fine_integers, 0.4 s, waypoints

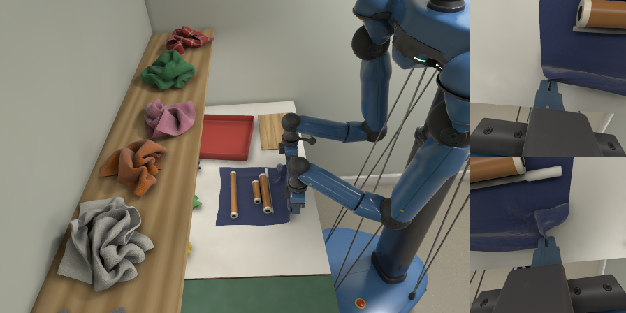R 314 -265 820, 0 0 -100, -8 -100 0, 2. L 356 -23 819, 0 0 -100, -25 -97 0, 2. Base. Camera 630 750 1855, -6 -73 -68, -98 16 -8
31425,-26524,82005,31373,-1291,-23,214,35604,-2277,81921,-31131,3969,60,204,0,0,0

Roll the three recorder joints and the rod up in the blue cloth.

28151,-26107,79019,31343,-2087,-31,0,32386,-1603,78957,-31305,3183,81,529,0,0,0
